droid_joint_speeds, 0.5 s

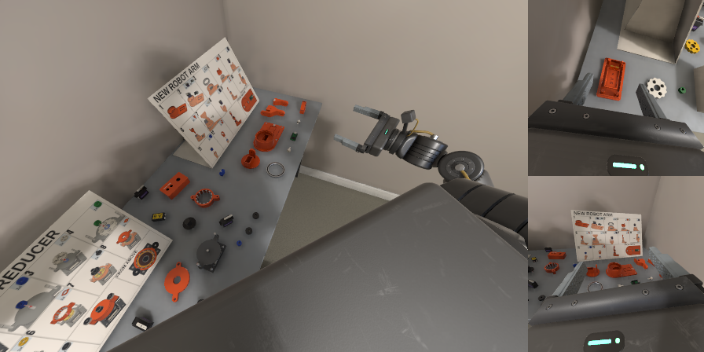R joints -29 39 48 122 -44 12 -141, 427 -471 318, 91 42 -7, 42 -85 31, 110. L joints -22 71 -49 30 58 79 -90, 208 717 78, 52 -56 -64, -74 -68 0, 77. Torso joints 779. Base. Camera 115 -31 714, 51 -25 -82, -44 -90 0

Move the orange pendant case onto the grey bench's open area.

[0.00, 0.00, 0.00, 0.00, 0.00, 0.00, 0.00, 0.00, 0.23, -0.01, -0.35, 0.05, 0.00, -0.17, -0.03, 0.30, 0.000, 0.000, 0.000, 0.000]
